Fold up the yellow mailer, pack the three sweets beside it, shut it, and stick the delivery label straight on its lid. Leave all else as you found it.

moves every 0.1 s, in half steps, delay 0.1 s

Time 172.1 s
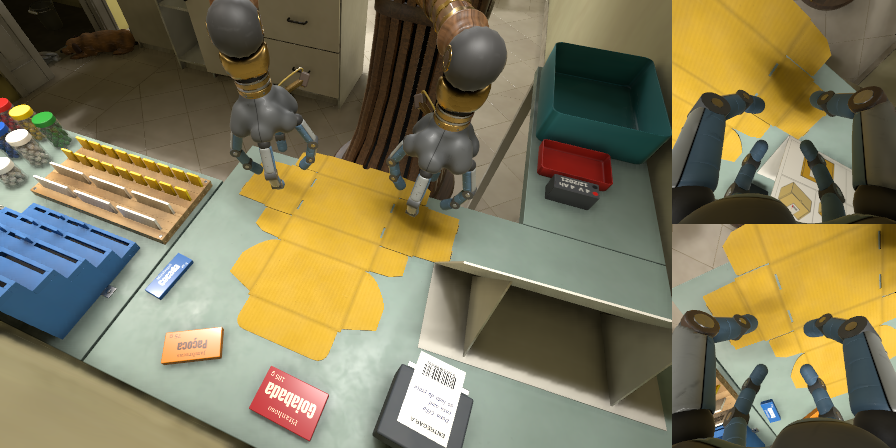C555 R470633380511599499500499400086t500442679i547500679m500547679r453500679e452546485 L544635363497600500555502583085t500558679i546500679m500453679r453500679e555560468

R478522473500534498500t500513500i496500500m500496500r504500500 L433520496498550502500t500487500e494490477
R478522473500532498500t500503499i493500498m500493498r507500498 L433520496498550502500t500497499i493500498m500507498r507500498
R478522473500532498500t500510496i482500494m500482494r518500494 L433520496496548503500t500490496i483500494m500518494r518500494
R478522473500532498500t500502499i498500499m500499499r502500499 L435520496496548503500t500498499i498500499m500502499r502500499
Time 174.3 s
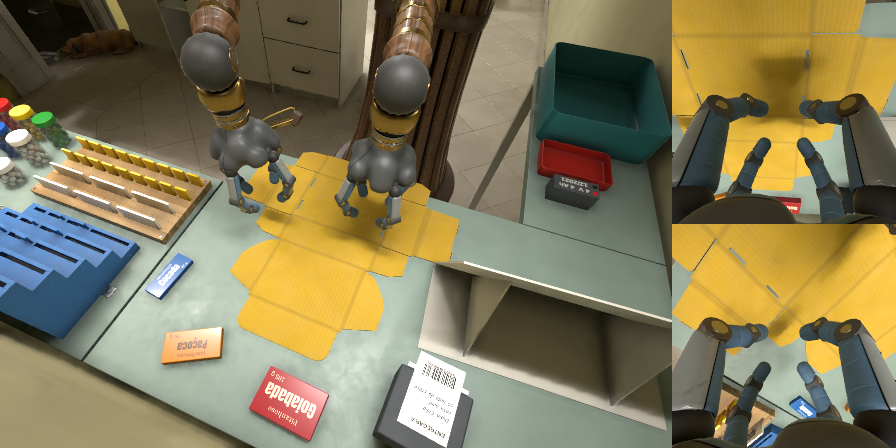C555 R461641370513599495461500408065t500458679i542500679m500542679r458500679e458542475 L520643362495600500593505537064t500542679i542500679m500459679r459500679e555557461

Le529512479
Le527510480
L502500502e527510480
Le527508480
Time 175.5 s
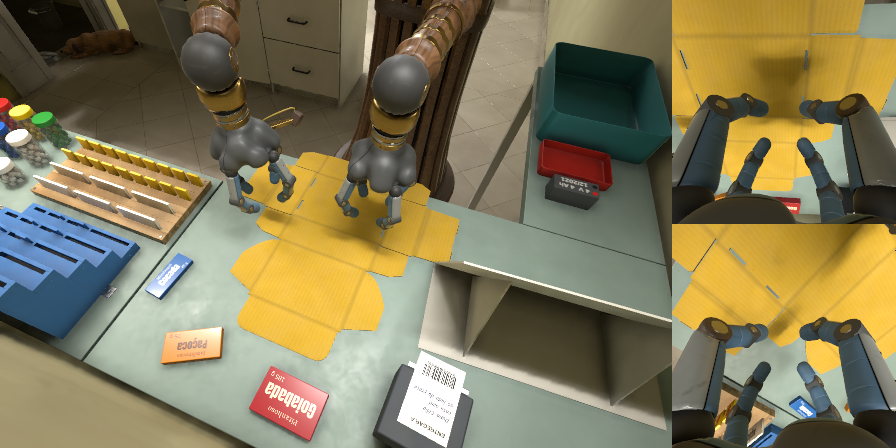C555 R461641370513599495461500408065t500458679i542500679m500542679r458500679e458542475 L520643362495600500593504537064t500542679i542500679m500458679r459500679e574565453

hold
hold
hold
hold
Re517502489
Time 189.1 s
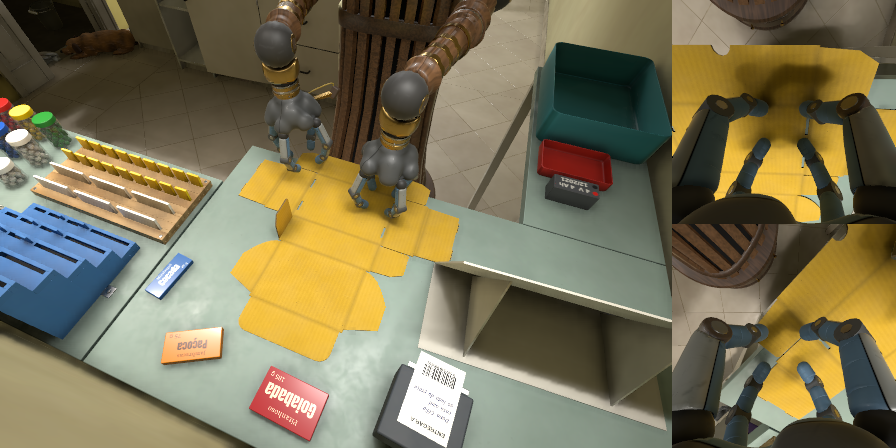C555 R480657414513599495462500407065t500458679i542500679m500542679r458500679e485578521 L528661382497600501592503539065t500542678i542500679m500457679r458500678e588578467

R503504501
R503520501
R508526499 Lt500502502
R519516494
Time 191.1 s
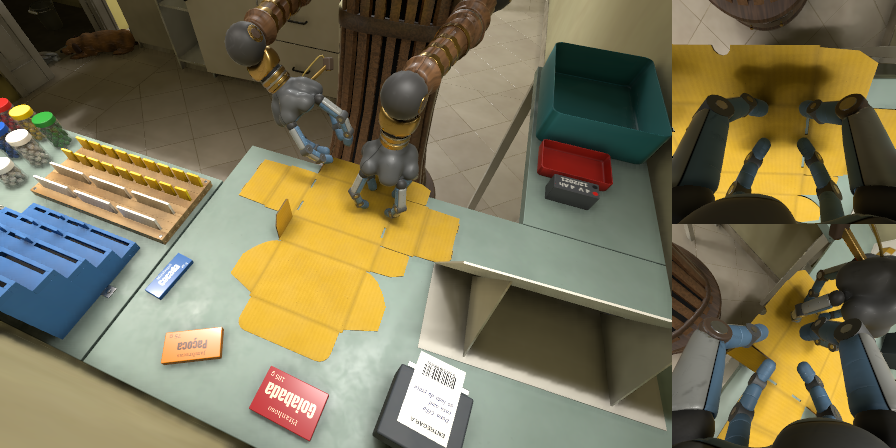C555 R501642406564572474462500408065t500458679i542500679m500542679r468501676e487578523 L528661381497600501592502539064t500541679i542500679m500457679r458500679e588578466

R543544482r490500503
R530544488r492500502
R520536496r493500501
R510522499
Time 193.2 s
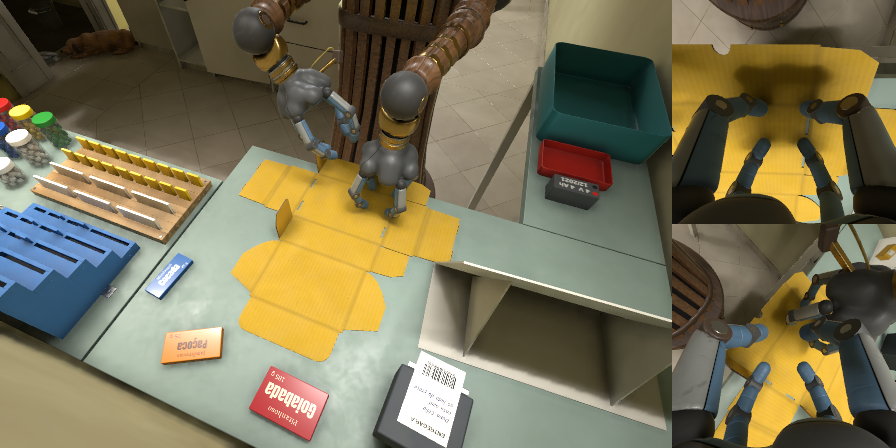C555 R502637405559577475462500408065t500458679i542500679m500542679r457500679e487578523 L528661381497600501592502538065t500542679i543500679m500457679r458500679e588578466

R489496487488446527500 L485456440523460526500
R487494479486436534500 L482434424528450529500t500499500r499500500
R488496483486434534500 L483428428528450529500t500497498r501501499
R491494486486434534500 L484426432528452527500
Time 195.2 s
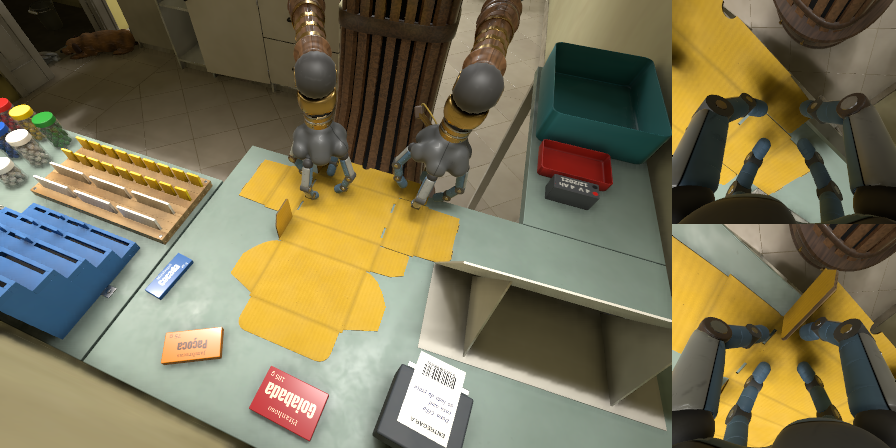C555 R492661395502600497589497454063t500459678i542500678m500542679r457500679e480578500 L552657385487599505538500592066t500542679i543499679m500457679r458500679e601579476

Rt500498502
Ri500500501 L501500502
Rt500497502 L499514503
L495528504
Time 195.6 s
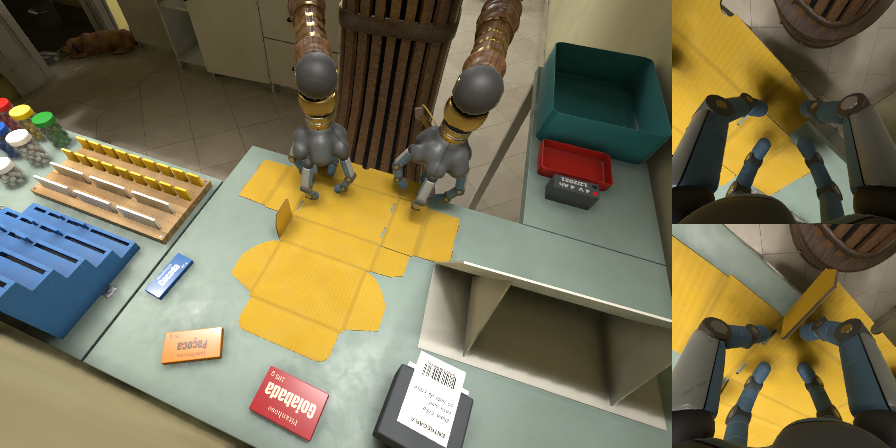C555 R492661395502600498589497454063t500459678i542500678m500542679r457500679e480578499 L552657384487599505538500592066t500542679i543499679m500457679r458500679e602579476

L485520505
Rt500496502 L478504509501500502500
L484496509507500517500
Ri501501501 L499488503512500532500
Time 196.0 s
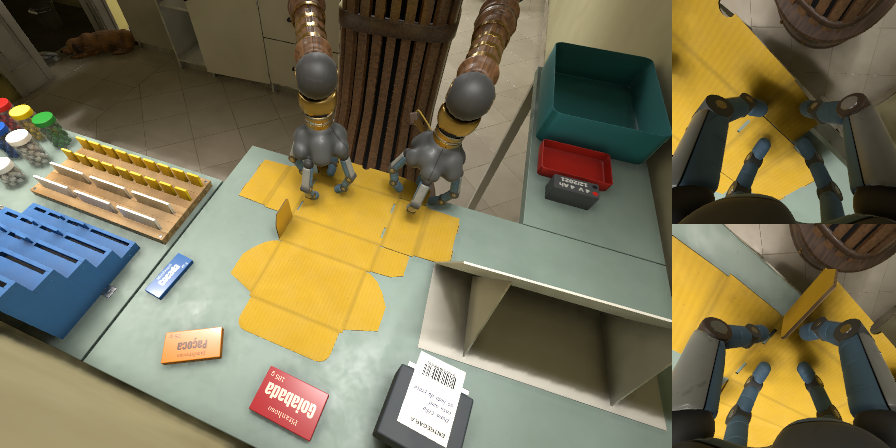C555 R493661395502600498589497454063t500459678i542500679m500542679r457500679e480578499 L550661385487599505538500592066t500542679i543499679m500457679r459500678e601579476

Rt500496503 L508480499517500539500r501501501
L508472498517502541500r502501501
Rt500495503 L506462498517500541500r503501500
R501516504 L500454500517500541500r505501499
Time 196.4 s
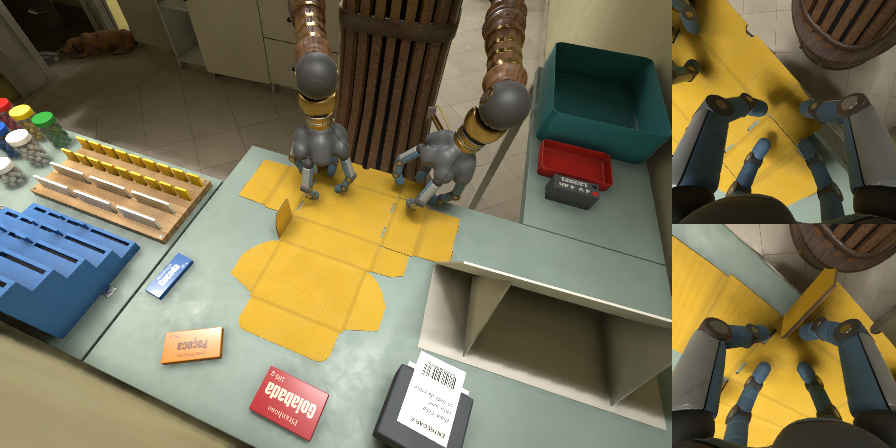C555 R493661395502600498589497454063t500459679i542500679m500542679r457500679e480578499 L550656385463592516539500592066t500542679i543499679m500457679r454500680e600579475

L489450506514500537500r508501498
L476452512512500532500r512500497
L459460517509502520500r515500497
Ri501501500 L444470522r516499497
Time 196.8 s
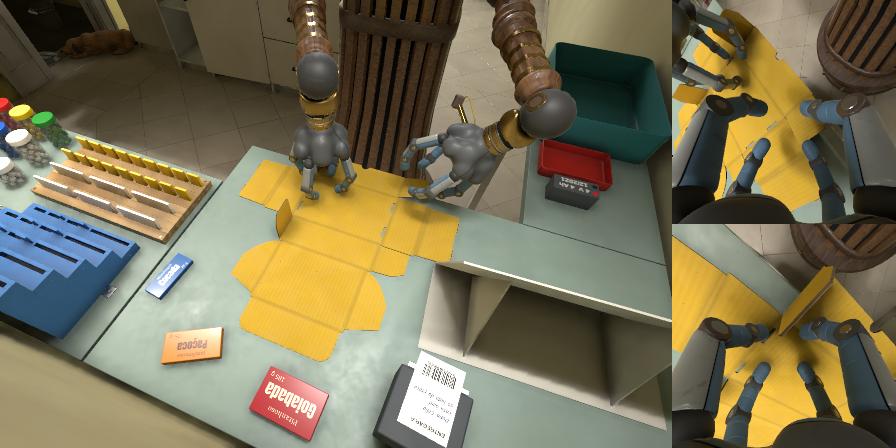C555 R493661394501600498589498454066t500457679i542500679m500542679r457500679e480578499 L549645386441577523537500593066t500542679i543499679m500457679r448501681e599579473

L435484527504502505500r510498499
L439496526504500507500r501497501
L441508527505500509500r496497502
L443520527503500510500r493497503
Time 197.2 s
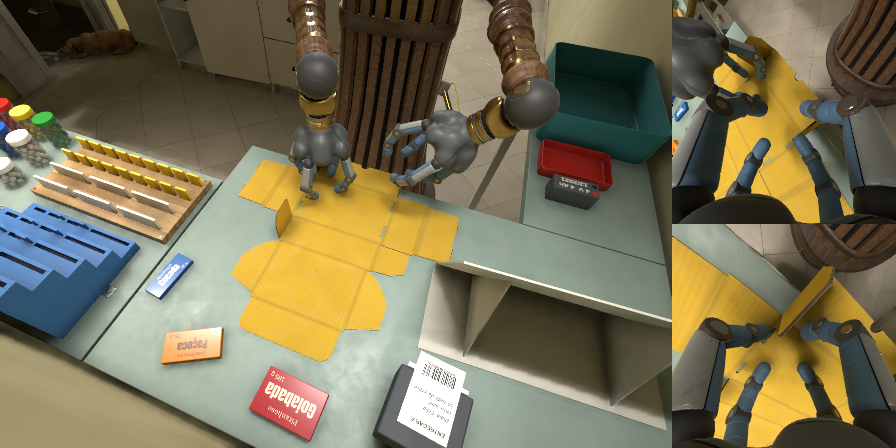C555 R492661395501600498589498454064t500458679i543501679m500542679r457500679e480578499 L537641390438574526538500592066t500542679i543499679m500457679r468501676e600579474

L447534523r491498503
Rt500496501i500499500 L456544520r490499503
L465546515r492500502
Ri500499500 L476540512r493500502
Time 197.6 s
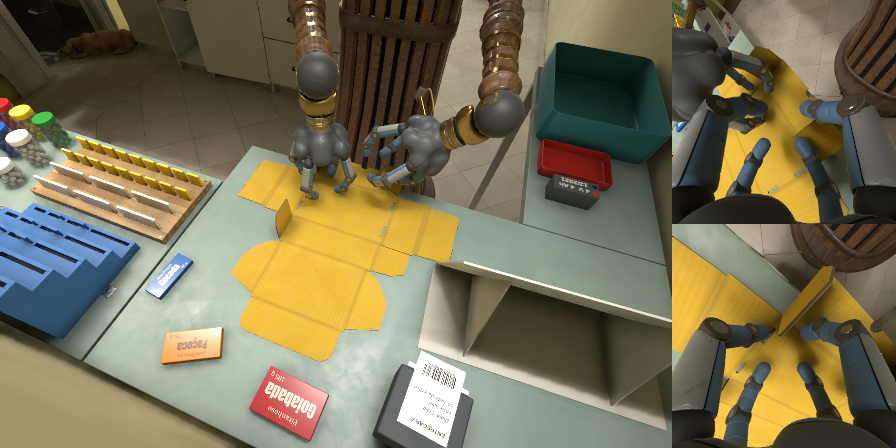C555 R492661395501600498589498454065t500458679i543501679m500542679r457500679e480578499 L526647395435571527538500592065t500542679i543499679m500457679r462499678e600579475

L487526506r494501502
Rt500497502i500499500 L499508503
L508474499499500498500
L519442494499500496500
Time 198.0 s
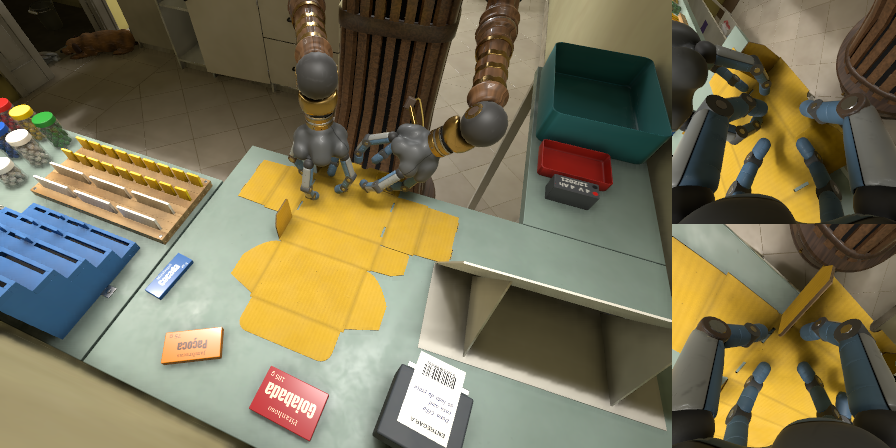C555 R493661395502600498589497454065t500457678i542500679m500542679r457500679e480578499 L523653396435571527538500592065t500542679i543499679m500457679r459499679e599579474

L530422488497500490500
Rt500497502 L536424487496500487500r500501499e513498502
Ri500499500 L525452492497500490500r503500499
hold
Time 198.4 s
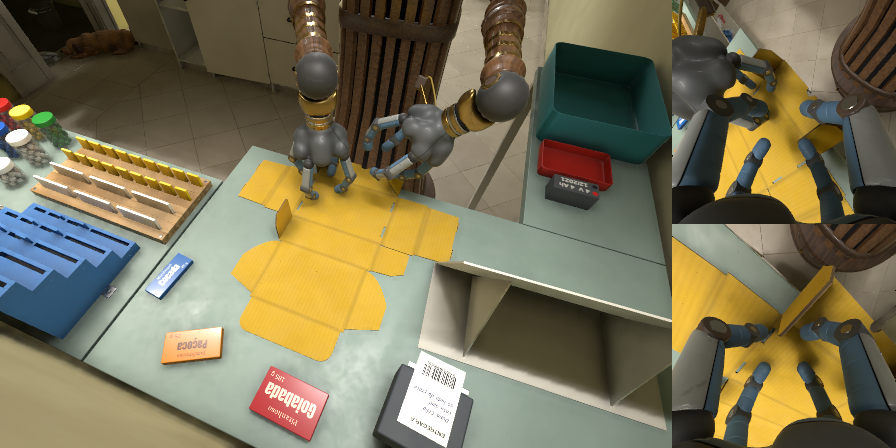C555 R493661395502600498589498454065t500457678i542500679m500542679r457500679e480578499 L529639394439576525538500593065t500542679i543499679m500457679r454500680e602579476

Rt500498502 L500498500
hold
hold
hold
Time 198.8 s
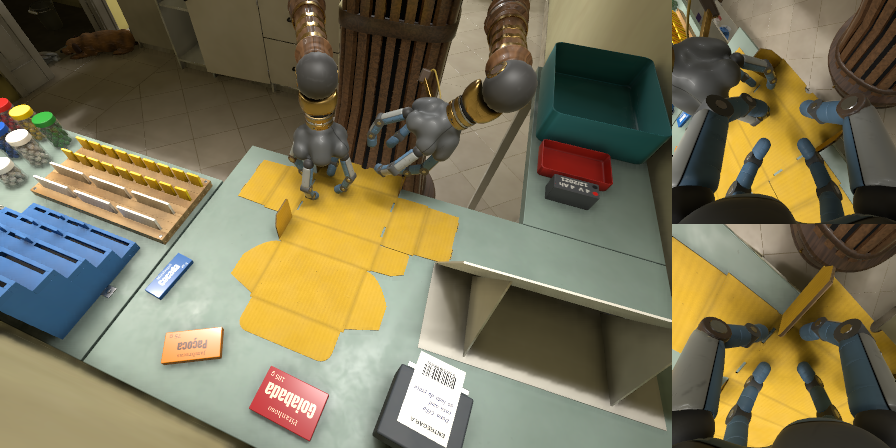C555 R492661395501600498589498454065t500458679i542500679m500542679r457500679e480578499 L530637394441577525538500592065t500542679i543499679m500457679r457500679e602579476

Rt500497503
hold
L498500501
Rt500497502
hold
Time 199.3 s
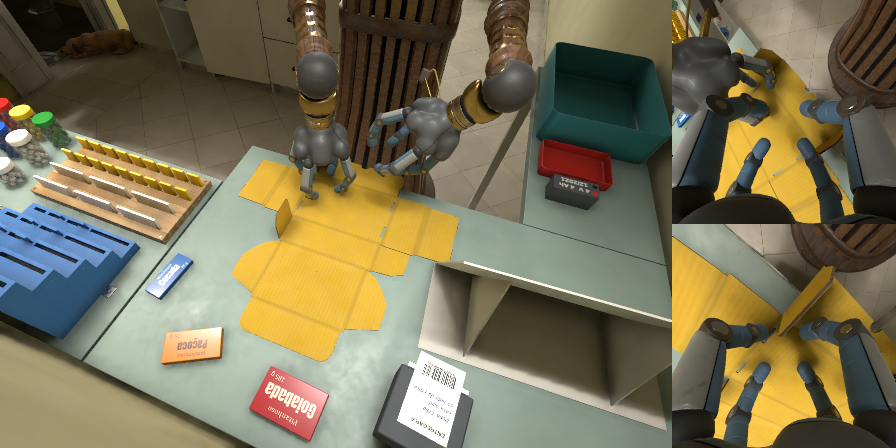C555 R492661395501600498589498454064t500458680i542499679m500542679r457500679e480578499 L530637394441577525538500592065t500542679i543499679m500457679r457500679e602579476

hold
R502482506t500506500i495501500m500495500r506500500 L509500503485512492500t500495500i495501500m500505500r507500499
R502446506i489501500m500489500r512500500 L519502507470524484500t500490500i489501500m500511500r512500499
R499420504496504495500t500509498 L524500509463528482500t500499499i497500499m500503499r504500498
R500420515494508496500t500507499i495500500m500495500r506500500 L525500511463528482500t500491496i485500494m500515494r515500494
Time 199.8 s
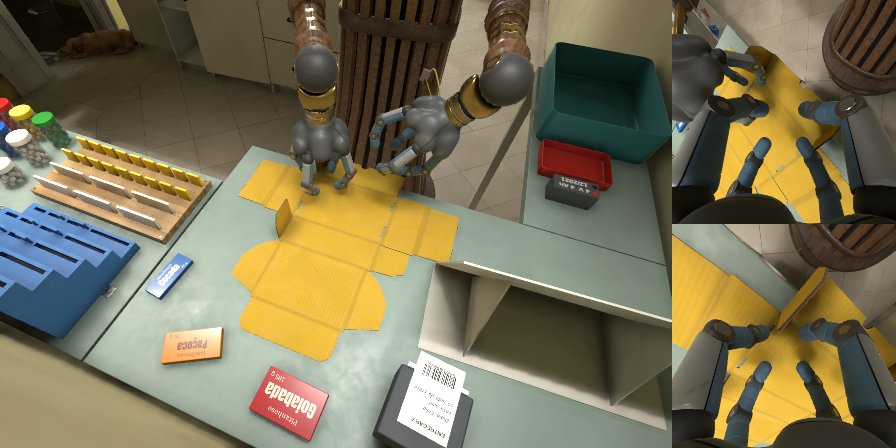C555 R493655395503600497589496454057t500462680i539500679m500538679r462500679e481578501 L532638394447582521546507588058t500538679i539500679m500461679r462500679e604579478

R498436532491522497500t500503499m500499499r502500499 L525502511463526482500t500497500i497500500m500503500r503500500
R496456547486536496500t500506498i494500497m500494497r507500497 L522504510465526482500t500498502r501500502
R497476558484544495500t500502500i498500500m500498500r501500500 L521504508465528482500t500501502i502500503m500498503r498500503
R496492558482546495500t500503499i495500498m500496499r505500498e530494600 L521502508465528482500t500499500i499500500m500501500r501500500
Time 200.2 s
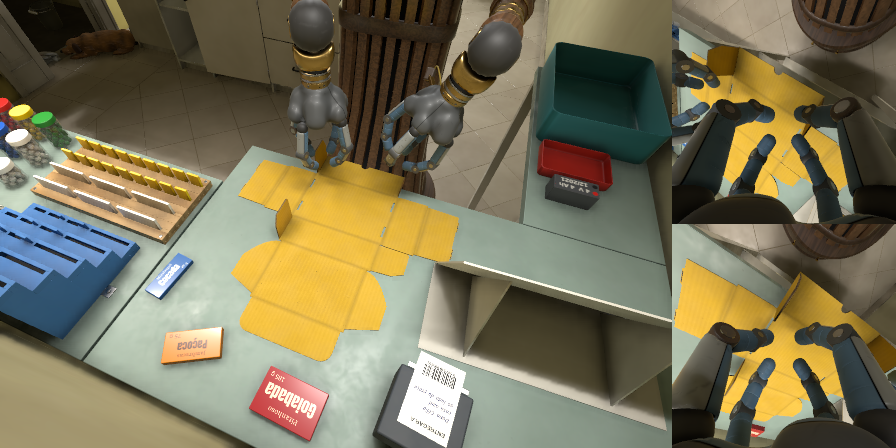C555 R492641400504599490580490441044t500468678i532500678m500532678r469500678e482579512 L538638395462592506565522573045t500533678i532500678m500468678r470500677e611577484

R496500558482544495500t500505498i492500497m500492497r509500496 L524504509465526482500t500489495i484500493m500516493r516500493
R497500558482544495500t500499501i501500501m500501501r498500501 L524504509463526482500t500499500i499500500m500501500r500500501
R498500559482544495500 L524504509464528484500t500498500i496500499m500504499r504500499
R497500556484542497500 L522504510468526485500t500495498i492500497m500508497r508500497
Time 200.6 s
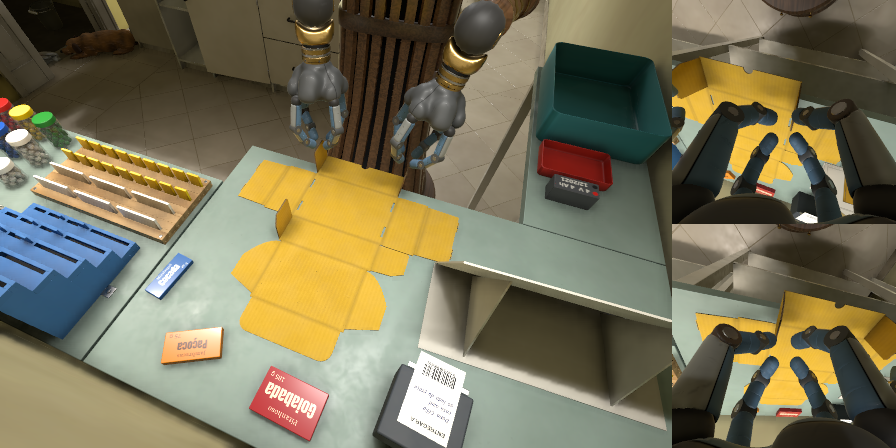C555 R491640412502597475556478420033t500473677i526500676m500525676r476500676e489576534 L543639396474596488582529550031t500527676i524500675m500476675r477500675e622575489

R498500534491526499500 L513504508480514490500t500501501i502500501m500498501r498500501
L505502503492504496500t500503502i506500503m500494503r493500503
hold
R497500499500500500500
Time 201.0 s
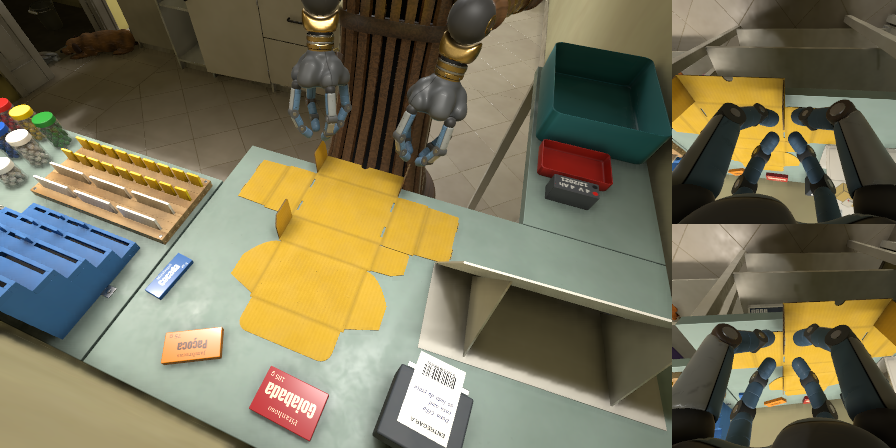C555 R491640419498595468539471413041t500469679i531500679m500530679r469500679e493573546 L547640396479595475589529535035t500529678i525500677m500475677r475500677e629572493

hold
hold
R500500506
L501500504
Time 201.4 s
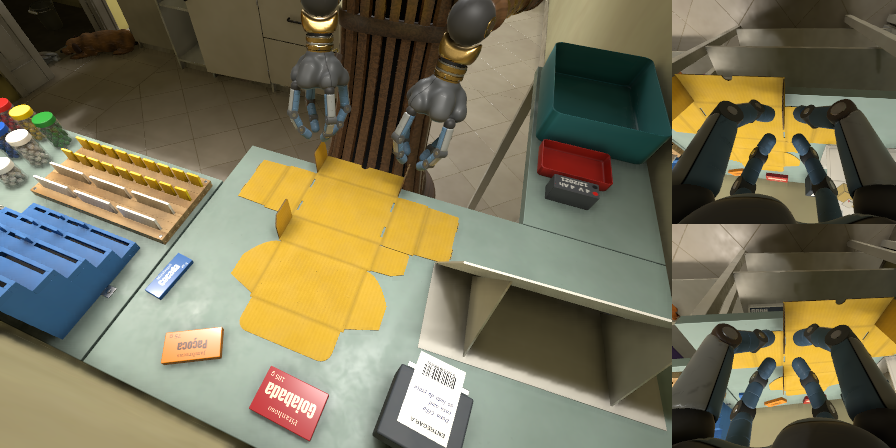C555 R491640419498595468539471412042t500469679i531500679m500530679r469500679e493573546 L546640396479595476589529535042t500531679i531500679m500470679r469500679e629572493

R499500503
L499500503
hold
hold
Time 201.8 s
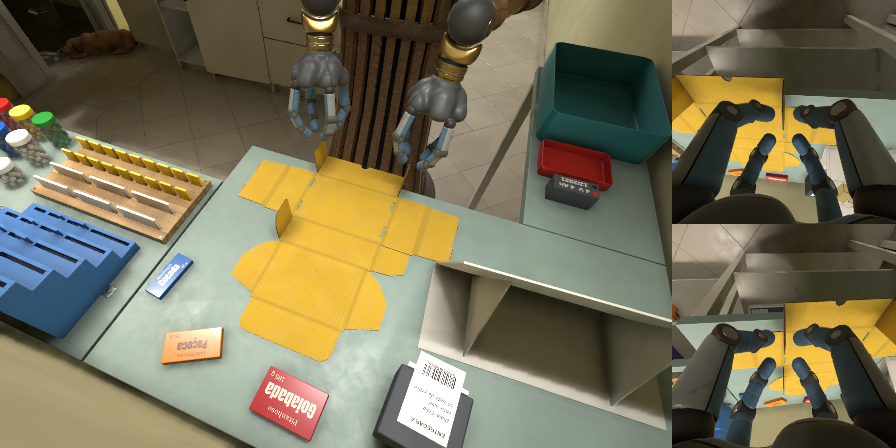C555 R491640419498595468539471412042t500469679i531500679m500530679r469500679e493573546 L547640396479595476589529535042t500531679i531500679m500469679r469500679e629572493

R498526492t500506500i495500500m500495500r505500500 L495526497t500495500i495500500m500505500r506500500
R495552485500498500500 L489552491498498501500
R496556482t500506500m500495500r505500500 L486554488t500495500i495500500m500505500
R498544486t500506500i495500500m500495500r506500500 L489544491t500495500i494500500m500506500r506500500
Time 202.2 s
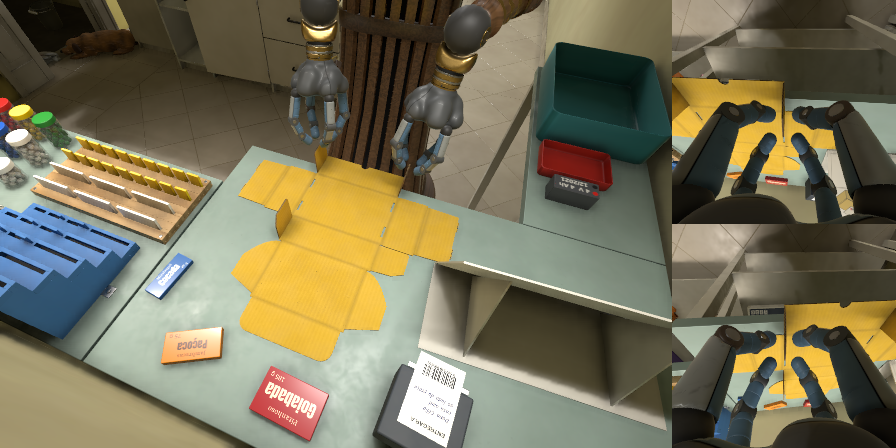C555 R490646417498595468539472413035t500473679i528500679m500528679r472500679e493574544 L545646395479595475589529535036t500528679i528500679m500472679r472500679e627573492

R499528492t500506500i495500500m500495500r505500500 L494528496t500495500i495500500m500505500r506500500
R499514498t500506500i495500500m500495500r506500500 L497514499500500500500t500495500i494500500m500506500r506500500
R501506502t500506500i495500500m500495500r506500500 Lt500494500i494500500m500506500r506500500
Rt500506500i495500500m500495500r506500500 Lt500495500i494500500m500506500r506500500
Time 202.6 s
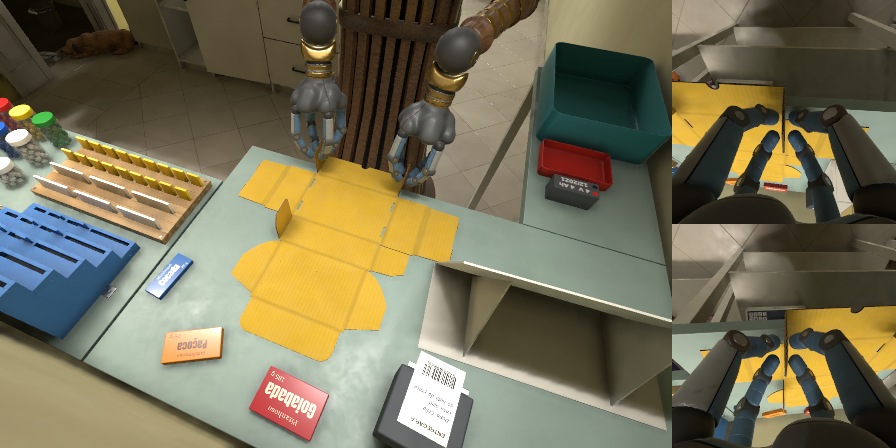C555 R490653415498595468540472413022t500480679i523500679m500522679r478500679e492574541 L544653393479595475589529536024t500522679i522500679m500478679r479500679e625574491

R501498502t500506500i495500500m500494500r506500500 Lt500494500i494500500m500506500r506500500
R501498502t500506500i494500500m500494500r506500500 Lt500494499i494500499m500506499r507500499
Rt500506499i494500499m500494499r506500499 Lt500494499i494500499m500506499r507500499
Rt500503499i494500499m500494499r507500499 Lt500495500i494500499m500506499r502500499
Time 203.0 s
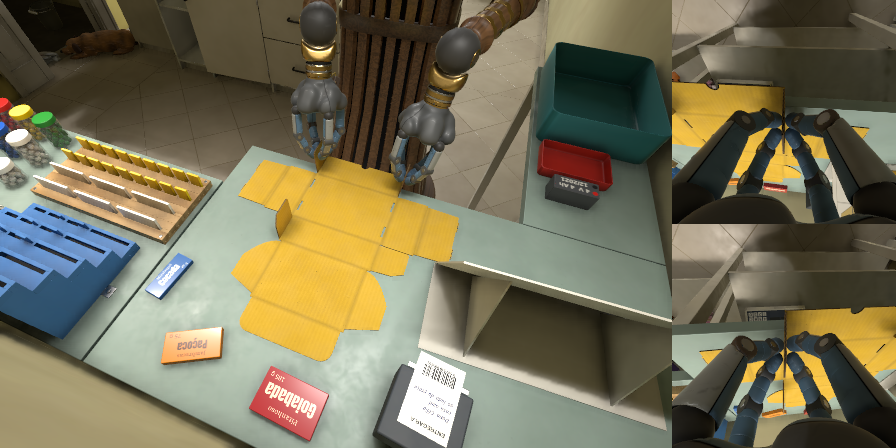C555 R490653415498595468540471413010t500487680i517500679m500517679r484500680e492574541 L544653393479594475589529536011t500515679i516500680m500484680r485500680e625574490

Rt500501499i499500499m500499499r507500499 Lt500498499i495500497m500505497r506500497
Rt500505497i494499497m500494497r506500497 Lt500493495i487500492m500513492r514500491
Rt500511494i486499492m499486492r513500491 L498500501t500487491i480501486m499521486r522500486
Rt500516491i478499487m499478487r520500486 Lt500486491i479501486m499521486r523499485
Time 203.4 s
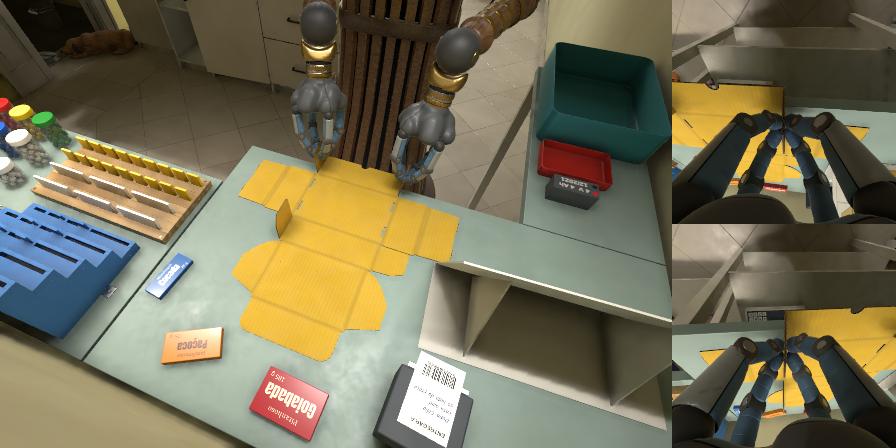C555 R490653415498595468540471413007t500488680i516501679m501515680r488500680e492574541 L544653393479595475589529536006t500513679i513499679m501487679r487500679e625574490

Rt500517490i477499486m499477486r522500485 Li480501487m499520487r521499486
hold
R499498503i479498487 L499498504
R491498499498496501500i480498487 L495498510500494500500
R482500495498490501500 L488498516500490500500
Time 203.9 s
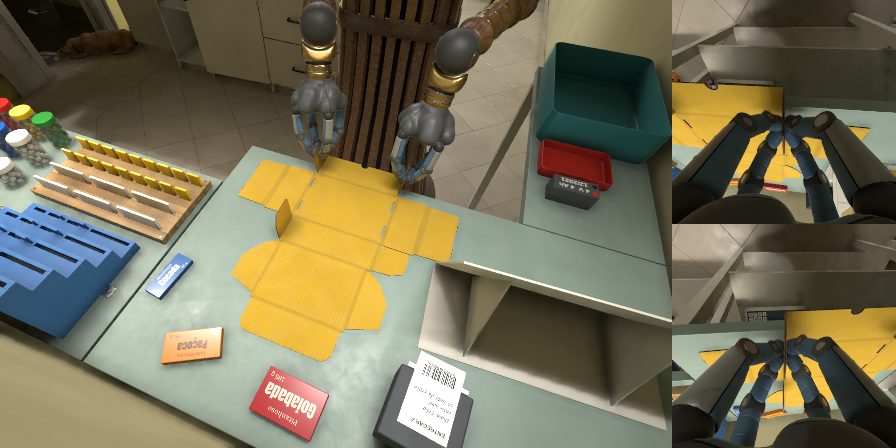C555 R490653415498595468540472413003t500490679i513501678m501513679r489500679e492574541 L544653393479595475589529536004t500512678i512499678m501488678r489501678e625574490

R475500493500486500500 L483498520500486500500
R470498491500484500500 L480498523500484500500
R474498490500484500500 L481498521500484500500
R479498492500488500500 L486500515500488500500i481502488m498519488r520498487
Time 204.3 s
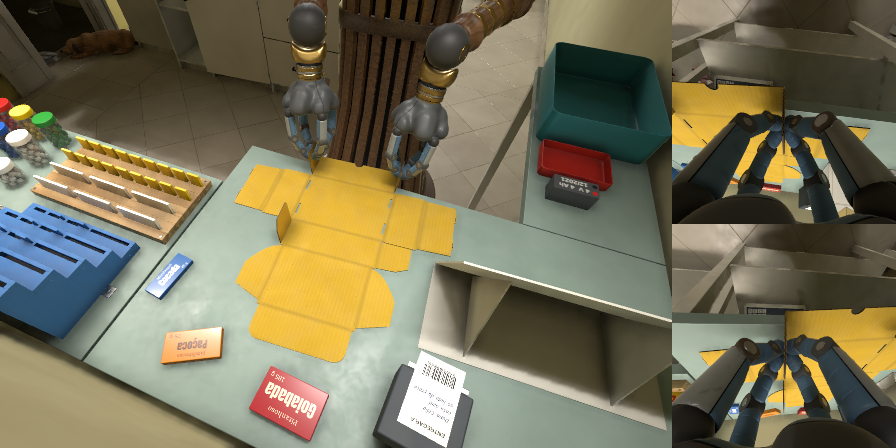C555 R485653413501595468548471417003t500490679i513501678m501513679r489500679e490575539 L541653397481595473585529544004t500512678i512499678m501488678r489501678e624574492

R489500497499494498500 L492500509500494500500
Ri480497487m497479486
L499498504
R501498502
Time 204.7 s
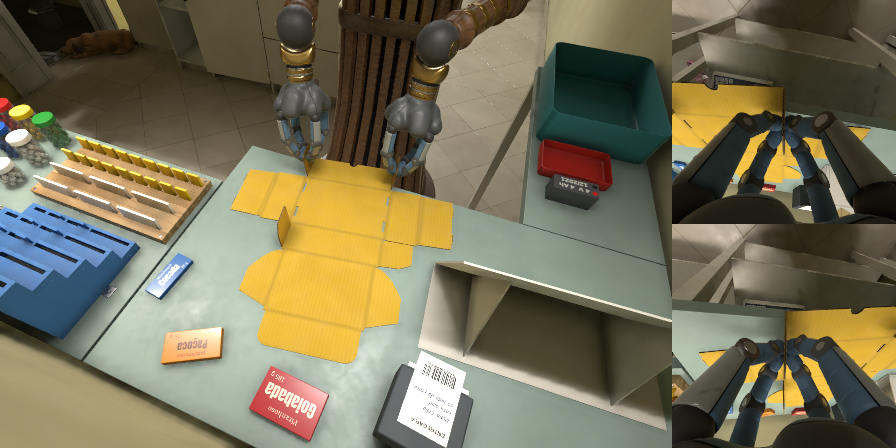C555 R482653412504595468553471420003t500490679i513501678m501513679r489500679e489575538 L539653399483595472582529549004t500512678i512499678m501488678r489501678e623574492

hold
hold
Li481503488r520497487
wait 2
Rt500508495i490498494m498489494r511500493 Lt500493496i490502494m499510494r511498494
Rt500501500i499500500m500499500r501500500 Lt500501500i499500500m500501500r501500500
Rt500499500i501500500m500501500r499500500 Li501500500m500499500r499500500
Rt500499500i501500500m500501500r498500500 Lt500501500i501500500m500499500r498500500
Rt500498499i501500499m499502499r498500499 Lt500501499i502500499m500498499r498499499
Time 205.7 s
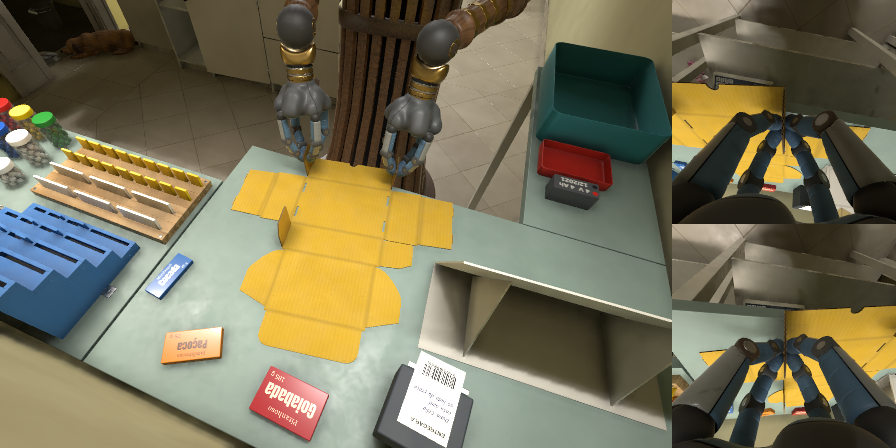C555 R482653412503595468553471420006t500489680i514502679m502514679r487500679e489575538 L539653399483595472582529549007t500514678i514499679m501487679r487501679e623574492

Rt500497499i502500499m499502499r498500499 Lt500502499i502500499m499497499r497499499
Rt500489500i509499500m499509500r492500500 Lt500510500i509501500m499490500r489499500
Rt500482500i515499500m499515500r487500500 Lt500516500i516501500m499484500r484499500
Rt500482500i518499501m499518501r483500501 Lt500519501i519501501m499481501r481500501
